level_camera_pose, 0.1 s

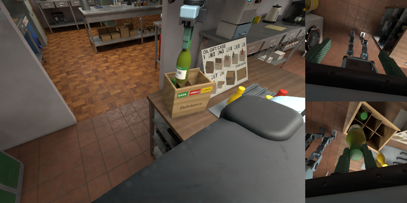R 128 189 507, 1 100 1, 47 -1 88, 28. L -314 54 178, 0 100 0, 84 0 54, 110. Base. Head -33 44. Camera 1437, 0 70 72, 100 0 0
R532547377501600501547499588028 L422514294500600500584500554110 B500500500 E500500

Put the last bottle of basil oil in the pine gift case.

R532548377501600501547499588000 L421514294 E501499
